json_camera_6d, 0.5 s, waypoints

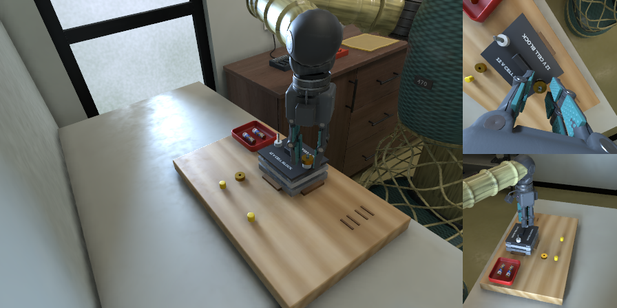R 158 -2 614, 11 80 59, 91 16 -39, 33. Camera 504, -11 -80 -60
{"arm": {"position": [0.158, -0.002, 0.614], "rotation": [0.406, -0.578, 0.708, 0.907, 0.161, -0.388], "gripper": 0.033}}

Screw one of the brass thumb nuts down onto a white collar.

{"arm": {"position": [0.158, -0.003, 0.614], "rotation": [0.381, -0.583, 0.718, 0.918, 0.146, -0.368], "gripper": 0.000}}
